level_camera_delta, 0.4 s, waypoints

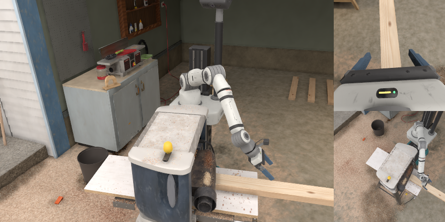R 462 928 1158, 66 73 -17, -26 1 -97, 110. Camera 1824, -2 45 89, 100 5 0

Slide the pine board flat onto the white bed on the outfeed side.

R510620497500500500500
